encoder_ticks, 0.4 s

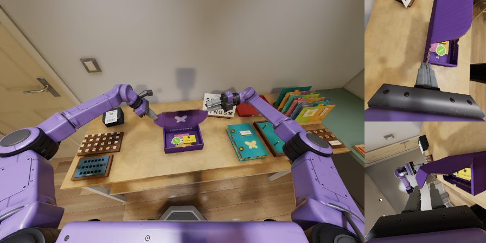R joints 74 37 101 51 125 98 -27, 615 -147 1046, -12 96 -25, -11 -27 -96, 26. L joints 86 46 88 80 93 76 -77, 598 158 981, 6 -53 -85, -99 -12 0, 2. Torso joints 790. Base. Head 0 50. Camera 127 0 1501, 64 0 -77, 0 -100 0
2891,2469,3201,2634,3471,3166,1746,26,3029,2566,3047,2957,3106,2918,1171,2,790,0,0,2048,2048,2618

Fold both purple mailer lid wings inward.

2987,2469,3154,2642,3296,3176,1382,26,3029,2566,3047,2956,3107,2918,1170,0,790,0,0,2048,2047,2618
